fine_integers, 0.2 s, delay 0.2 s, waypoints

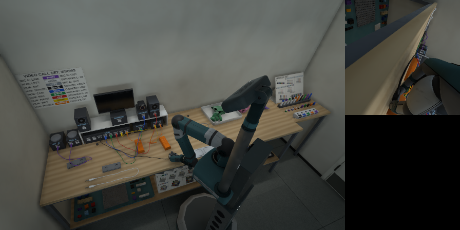R 457 42 12, 79 -45 -42, 49 87 0, 8, tips 16 30 124, 15 62 125, 6 43 67. Base. Camera -212 736 1282, 53 -54 -66, -69 -72 3
45716,4249,1233,5141,19544,-3299,785,1614,2961,12420,1547,6151,12537,607,4339,6743,0,0,0

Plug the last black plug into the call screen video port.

45750,4267,4620,5169,19569,-3284,0,1618,3610,12299,1655,5416,12348,605,4337,6524,-1,0,-5
